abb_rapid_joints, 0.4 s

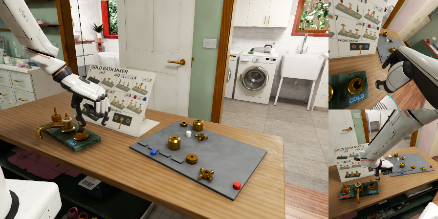R joints -9 11 126 -66 58 104, 530 -52 121, 1 2 -100, 28 -96 -1, 33, tips 21 29 176, 22 104 178, 9 62 105, -14 57 94, -30 55 85. Torso joints 547. Base. Camera -191 -369 464, 93 6 -36, 8 -100 2
MoveAbsJ [-9.2,10.9,126.1,-65.8,57.9,104.0], vmax, fine, tool0;
g_MoveTo 33.0;
Set_thumb [21.4,28.6,176.4];
Set_index [21.9,104.0,178.1];
Set_middle [8.7,61.9,105.0];
Set_ring [-13.8,57.1,93.7];
Set_little [-30.0,55.3,84.6];
Set_torso [546.9];
Set_base [0.0,0.0,0.0];

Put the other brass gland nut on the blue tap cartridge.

MoveAbsJ [0.7,12.5,125.3,-65.2,62.9,107.4], vmax, fine, tool0;
g_MoveTo 32.9;
Set_thumb [21.7,28.4,176.4];
Set_index [21.8,104.1,178.1];
Set_middle [8.6,61.9,105.2];
Set_ring [-13.8,56.9,92.9];
Set_little [-30.5,56.0,83.9];
Set_base [0.1,0.0,0.0];
